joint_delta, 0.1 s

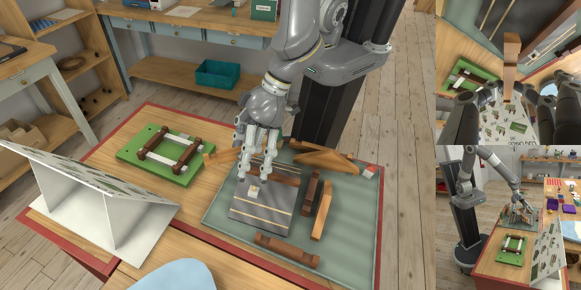R joints -5 24 34 119 -71 42 0, 559 241 161, 43 -8 -90, 29 96 6, 15, tips 0 -20 175, 30 99 175, 0 18 178, -30 99 175. Torso joints 751. Camera 817 610 633, -32 -62 -71, -86 51 -5

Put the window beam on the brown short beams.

R521504468491513511511486t500511496i500500500m500483493r500500500
